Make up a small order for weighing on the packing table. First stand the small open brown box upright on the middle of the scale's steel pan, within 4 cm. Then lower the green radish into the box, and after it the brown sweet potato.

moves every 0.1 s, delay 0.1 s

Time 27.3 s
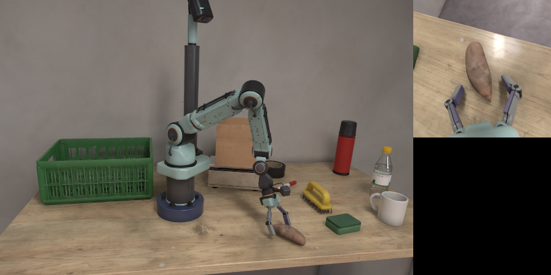C516 R562634454532588465427500432075e531529453

R500500500500500500460
R500500500500500500460
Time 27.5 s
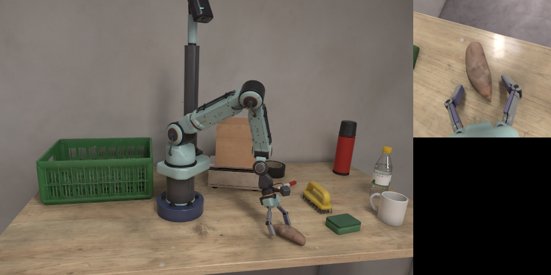C516 R562634454532588465427500432074e531529453

R500500500500500500460
R500500500500500500466
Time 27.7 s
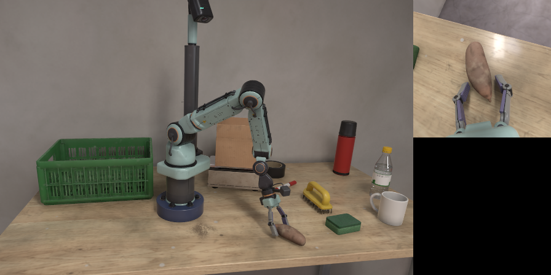C516 R562634454532588465427500432045e531529453

hold
R500498500
